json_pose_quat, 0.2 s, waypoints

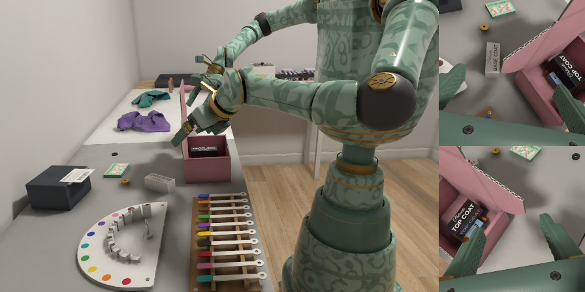R 515 -172 173, 51 50 -70, 69 -72 -1, 69. L 518 159 179, 53 -51 -68, -69 -73 1, 110. Base. Camera 479 971 468, -3 -93 -37, -100 4 -2
{"right": {"position": [0.515, -0.172, 0.173], "rotation": [0.147, -0.855, -0.343, -0.360], "gripper": 0.069}, "left": {"position": [0.518, 0.159, 0.179], "rotation": [0.150, 0.853, -0.337, 0.370], "gripper": 0.110}, "base": [0.000, 0.000, 0.000]}

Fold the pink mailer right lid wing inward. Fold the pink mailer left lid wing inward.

{"right": {"position": [0.521, -0.167, 0.171]}, "left": {"position": [0.522, 0.155, 0.175], "gripper": 0.105}}
